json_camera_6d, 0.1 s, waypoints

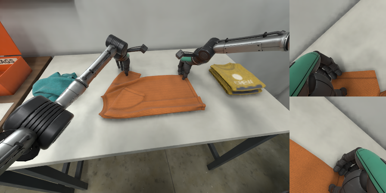R 200 -114 655, -3 68 74, -14 -73 67, 27, tips 15 26 124, 21 68 125, 4 68 125, -13 68 121, -27 70 110. L -97 -138 670, -1 67 74, 7 74 -67, 26, tips 15 -26 125, 20 -68 125, 3 -68 126, -12 -68 122, -28 -70 109. Base. Head -4 36. Camera 422, 1 -67 -74
{"right": {"position": [0.200, -0.114, 0.655], "rotation": [-0.989, 0.086, -0.117, -0.143, -0.731, 0.668], "gripper": 0.027, "thumb": [0.015, 0.026, 0.124], "index": [0.021, 0.068, 0.125], "middle": [0.004, 0.068, 0.125], "ring": [-0.013, 0.068, 0.121], "little": [-0.027, 0.070, 0.110]}, "left": {"position": [-0.097, -0.138, 0.670], "rotation": [0.998, -0.044, 0.054, 0.069, 0.741, -0.668], "gripper": 0.026, "thumb": [0.015, -0.026, 0.125], "index": [0.020, -0.068, 0.125], "middle": [0.003, -0.068, 0.126], "ring": [-0.012, -0.068, 0.122], "little": [-0.028, -0.070, 0.109]}, "base": [0.000, 0.000, 0.000], "head": [-0.068, 0.630]}

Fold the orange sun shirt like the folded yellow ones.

{"right": {"position": [0.200, -0.111, 0.658], "rotation": [-0.989, 0.096, -0.113, -0.147, -0.730, 0.667], "gripper": 0.018, "thumb": [0.015, 0.031, 0.124], "index": [0.021, 0.064, 0.125], "middle": [0.004, 0.062, 0.125], "ring": [-0.013, 0.063, 0.121], "little": [-0.028, 0.064, 0.110]}, "left": {"position": [-0.098, -0.135, 0.674], "rotation": [0.997, -0.044, 0.056, 0.070, 0.741, -0.668], "gripper": 0.014, "thumb": [0.015, -0.033, 0.124], "index": [0.021, -0.064, 0.125], "middle": [0.004, -0.062, 0.125], "ring": [-0.012, -0.062, 0.122], "little": [-0.028, -0.064, 0.109]}, "base": [0.000, 0.000, 0.000], "head": [-0.073, 0.641]}
